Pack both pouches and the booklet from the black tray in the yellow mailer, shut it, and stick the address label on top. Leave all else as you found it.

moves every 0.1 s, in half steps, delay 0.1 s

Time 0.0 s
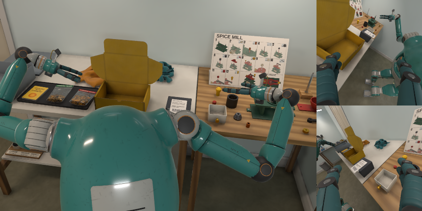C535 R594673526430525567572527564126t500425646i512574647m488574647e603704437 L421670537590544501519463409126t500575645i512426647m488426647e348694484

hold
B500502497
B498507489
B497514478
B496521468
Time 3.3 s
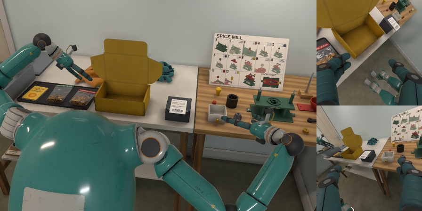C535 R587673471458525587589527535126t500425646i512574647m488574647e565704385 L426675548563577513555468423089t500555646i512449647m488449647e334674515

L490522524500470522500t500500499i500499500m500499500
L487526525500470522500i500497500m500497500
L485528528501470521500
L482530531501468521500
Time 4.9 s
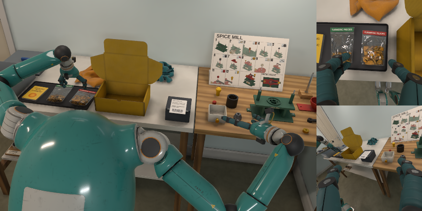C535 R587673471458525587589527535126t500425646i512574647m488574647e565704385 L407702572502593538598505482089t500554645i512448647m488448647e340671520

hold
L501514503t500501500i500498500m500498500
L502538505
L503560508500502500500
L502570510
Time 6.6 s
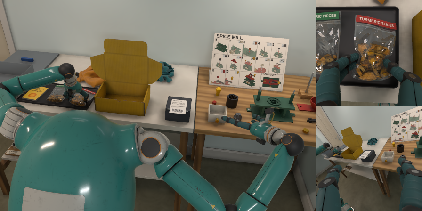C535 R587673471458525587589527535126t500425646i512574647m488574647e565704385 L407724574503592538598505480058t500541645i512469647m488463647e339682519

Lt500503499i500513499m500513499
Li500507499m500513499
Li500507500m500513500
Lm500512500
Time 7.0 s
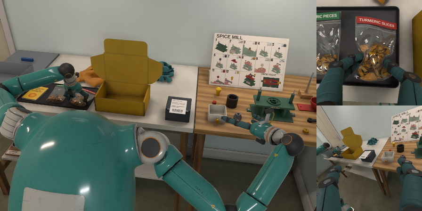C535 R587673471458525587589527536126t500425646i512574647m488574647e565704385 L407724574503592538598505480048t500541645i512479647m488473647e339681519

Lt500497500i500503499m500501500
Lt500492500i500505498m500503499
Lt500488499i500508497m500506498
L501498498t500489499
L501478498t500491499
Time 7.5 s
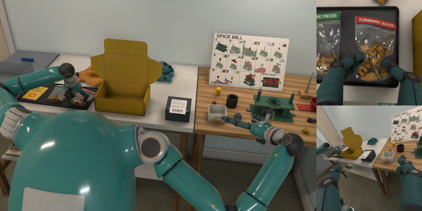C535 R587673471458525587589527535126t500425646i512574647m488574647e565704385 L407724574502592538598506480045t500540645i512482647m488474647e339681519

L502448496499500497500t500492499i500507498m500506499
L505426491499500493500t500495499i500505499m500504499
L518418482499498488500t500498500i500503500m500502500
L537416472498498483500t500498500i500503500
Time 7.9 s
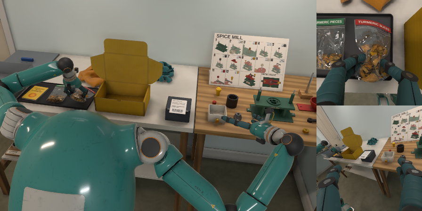C535 R587673472458525587589527535126t500425646i512574647m488574647e565704385 L408717573504593537598504480033t500533645i512487645m488480646e339678519

L559424465497498485500
L575436464496498487500
L589448467496498491500t500497500m500502500e562480541
L594458470496500495500e571464541
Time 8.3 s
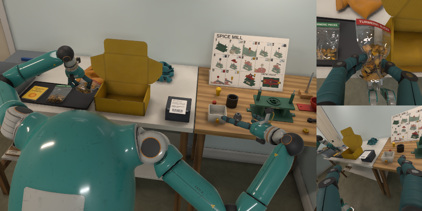C535 R587673471458525587589527535126t500425646i512574647m488574647e565704385 L419699566514592536598492482032t500533645i512488646m488481646e345673523

L600468473494500499500i500503500e581460540
L603476479495500502500t500497500m500502500e590454535
L609486484494498503500e605456532
L610494492494498508500t500496499i500504499m500502500e607454524
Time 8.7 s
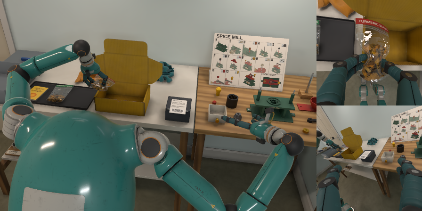C535 R587673471458525587590527535126t500425646i512574647m488574647e565704385 L441691560515594532598490482031t500532645i512488647m488482646e362664532

L608504500493500510500m500502500e615464517
L606512508494500512500t500495499i500504499m500503500e622478509
L596518514494500512500t500495499i500505498m500503499
L578518518495500513500t500494499i500505498m500504499
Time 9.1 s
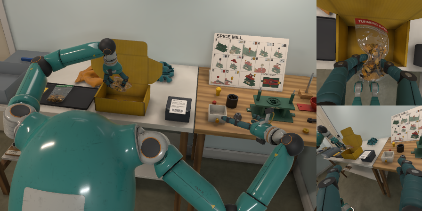C535 R587673471458525587589527535126t500425646i512574647m488574647e565704385 L461692559509596528599496484028t500531645i512489646m488483646e388657535

L551516515497500510500t500493499i500506498m500504499
L523506507t500493498i500506498m500504499
L504502502500500500500t500494499
Lt500497499i500503499m500501500
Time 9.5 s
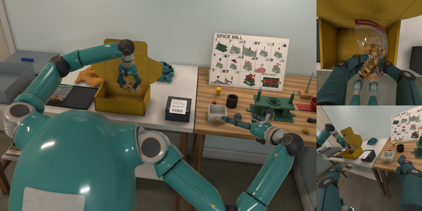C535 R588673471458525587589527535126t500425646i512574647m488574647e565704385 L476695562500597524599504484023t500529645i512491646m488486645e404656534

Lt500498500i500503500
hold
L499514502
L497534505
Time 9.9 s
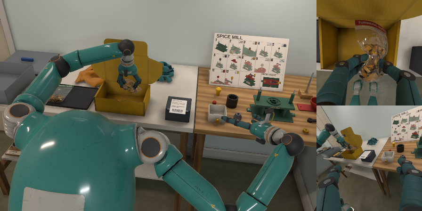C535 R588673471458525587589527535126t500425646i512574647m488574647e565704385 L475695562500597525599504484023t500529645i512492646m488486646e403656534

L497554505
L498562504t500496499
L500566500
L500566500
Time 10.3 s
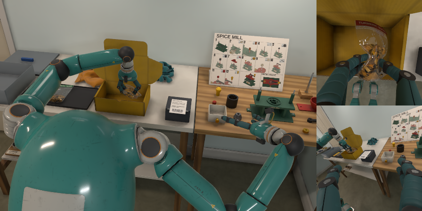C535 R587673471458525587589527535126t500425646i512574647m488574647e565704385 L475705563500597524599504484023t500529645i512492646m488486646e402661535

L500562500
L500558500
L500550500t500499500i500499500m500497501
L500540500t500508501i500483502m500484502
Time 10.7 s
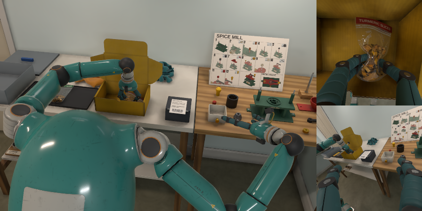C535 R587673471458525587589527535126t500425646i512574647m488574647e565704385 L475718563500597524599504484022t500528645i512492647m488486646e401669535

L500526500t500516500i500470501m500474501
Lt500517500i500466499m500471500
L500502500t500516499i500474498
Lt500512499
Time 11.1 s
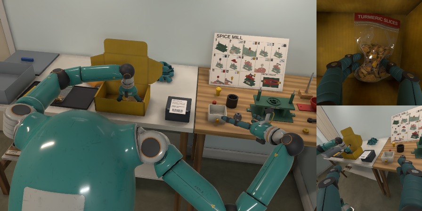C535 R587673471458525587589527535126t500425646i512574647m488574647e565704385 L475724563500597524599504484049t500537646i512474648m488469647e401672535

Lt500509499i500494499
Lt500506500i500498500
Lt500501500
Lt500496501
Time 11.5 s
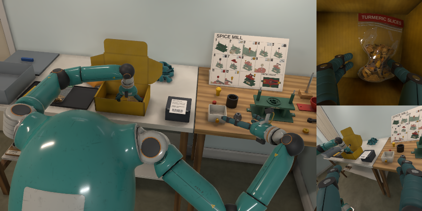C535 R587673471458525587589527535126t500425646i512574647m488574647e565704385 L475724563501597524599504484081t500552645i512454646m488454647e401672535

hold
Lt500496501
hold
Lt500498500
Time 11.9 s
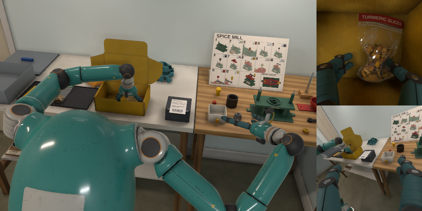C535 R587673471458525587589527535126t500425646i512574647m488574647e565704385 L475724563500597524599504484078t500549645i512454647m488454647e401672535

hold
hold
Lt500499500
L500486500
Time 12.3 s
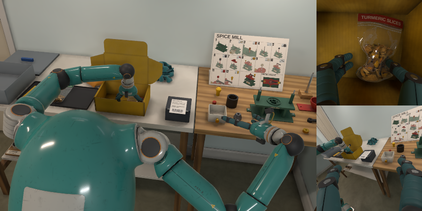C535 R587673471458525587589527535126t500425646i512574647m488574647e565704385 L475724563500597524599504484077t500547646i512454647m488454647e401672535

L499458497
L500432496
L498420495
L490416497t500509500i500491500m500491500
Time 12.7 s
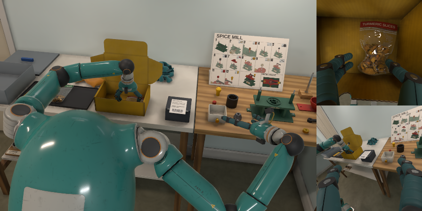C535 R587673471458525587589527535126t500425646i512574647m488574647e565704385 L475716562501597525599503484076t500547646i512454647m488454647e401668535

L474418502t500515500i500484500m500484500
L451432508502500501500t500515500m500485500
L423454514503500499500t500511500
L405472518503500499500e411472499
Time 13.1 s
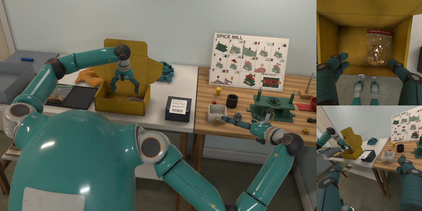C535 R588673471458525587589527536126t500425646i512574647m488574647e565704385 L469700563500597525599504484101t500559646i512441647m488441647e397659535

L398484519e403474492
L399490517503500499500
L399498517504500500500
L398504519t500499500
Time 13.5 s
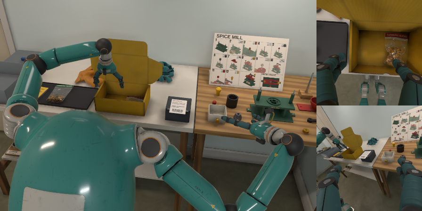C535 R587673471458525587589527536126t500425646i512574647m488574647e565704385 L449695567501596527599503484110t500564646i512438647m488438647e376655534

L398510519504500502500
L399512517504500500500
L398514515506500501500
L398518515506500501500
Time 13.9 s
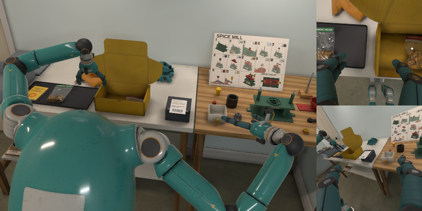C535 R587673471458525587589527536126t500425646i512574647m488574647e565704385 L427697571501595531599504484109t500564646i512438647m488438647e356656529

L399518513504502500500
L399518513504502500500
L397516512506502501500
L397512512506502501500
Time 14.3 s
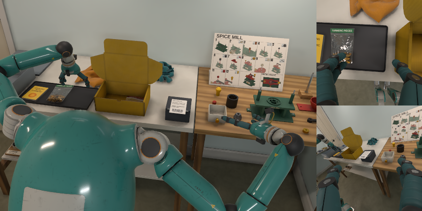C535 R587673471458525587589527536126t500425646i512574647m488574647e565704385 L408700574502594534598504483109t500563646i512438647m488438647e339658518

L400508511507502499500
L407506510507502499500
L421504509
L445500506502500501500
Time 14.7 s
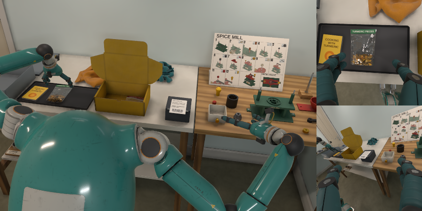C535 R587673471458525587589527536126t500425646i512574647m488574647e565704385 L383703577503592539598505482109t500563646i512438647m488438647e326656505

L476500503502500501500
hold
hold
hold
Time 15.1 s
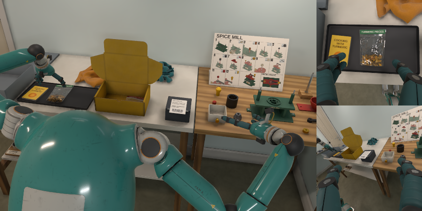C535 R587673471458525587589527535126t500425646i512574647m488574647e565704385 L376703578503591540598505481109t500563646i512438647m488438647e323655500

L503524504
L505550507500498500500
L508566511
L507568513500498500500
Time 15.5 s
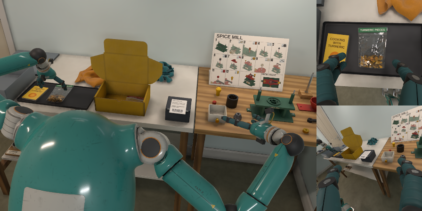C535 R587673471458525587589527535126t500425646i512574647m488574647e565704385 L377710579502591540598505482109t500563646i512438647m488438647e323657501

L504562509
L504552505t500496500i500504500m500504500
L502540501t500488500i500512500m500512500
L500534500i500512500
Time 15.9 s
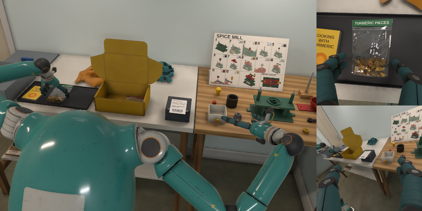C535 R587673471458525587589527535126t500425646i512574647m488574647e565704385 L378722581502591540598505483105t500562646i512440647m488440647e324662504

L500520500t500491500i500512500m500511500
L498510499t500495500i500512500m500512500
Lt500495500i500512500m500512500
Lt500493500i500512500m500512500
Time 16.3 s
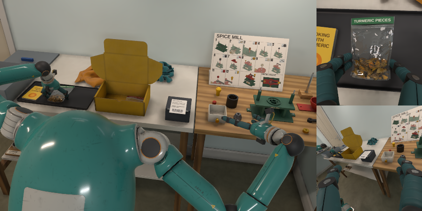C535 R588673471458525587589527535126t500425646i512574647m488574647e565704385 L378724581503591541598504483083t500553646i512455647m488453647e324663504

Lt500490500i500512500m500512500
Lt500488500i500512500m500512500
Lt500488500i500512500m500512500
Lt500489500i500512500m500512500
